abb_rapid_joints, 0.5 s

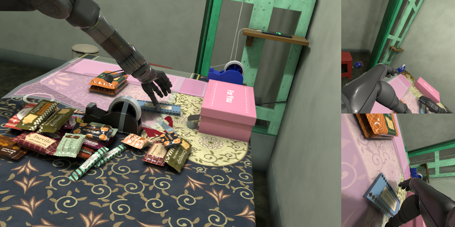R joints -55 120 27 88 43 1 18, 609 -435 34, 47 -32 -82, 63 77 6, 96, tips 15 -12 123, 21 106 124, 4 106 125, -13 107 122, -28 104 102. L joints 79 42 -35 132 -124 77 -69, 473 54 384, 23 -87 -43, -97 -23 -3, 96, tips 15 12 123, 21 -106 124, 4 -106 125, -13 -107 122, -28 -104 102. Torso joints 175. Camera -33 -1336 480, 56 72 -40, 82 -56 13
T_ROB_R: MoveAbsJ [-54.5,120.0,27.1,87.9,42.7,0.6,18.2], vmax, fine, tool0;
T_ROB_R: g_MoveTo 96.0;
T_ROB_R: Set_thumb [15.0,-12.1,123.0];
T_ROB_R: Set_index [21.1,105.7,124.2];
T_ROB_R: Set_middle [4.0,106.3,125.3];
T_ROB_R: Set_ring [-12.5,106.7,121.6];
T_ROB_R: Set_little [-28.1,104.4,102.2];
T_ROB_L: MoveAbsJ [79.0,41.8,-34.6,132.1,-123.6,76.9,-69.0], vmax, fine, tool0;
T_ROB_L: g_MoveTo 96.0;
T_ROB_L: Set_thumb [15.0,11.9,123.1];
T_ROB_L: Set_index [21.1,-105.6,124.2];
T_ROB_L: Set_middle [4.0,-106.2,125.3];
T_ROB_L: Set_ring [-12.6,-106.9,121.5];
T_ROB_L: Set_little [-28.2,-104.4,102.2];
Set_torso [175.2];

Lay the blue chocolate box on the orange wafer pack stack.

T_ROB_R: MoveAbsJ [-55.2,120.3,27.4,87.4,42.8,0.7,18.4], vmax, fine, tool0;
T_ROB_R: Set_thumb [14.9,-12.0,123.1];
T_ROB_R: Set_ring [-12.6,106.7,121.6];
T_ROB_L: MoveAbsJ [79.0,41.8,-34.6,132.1,-123.6,76.9,-69.1], vmax, fine, tool0;
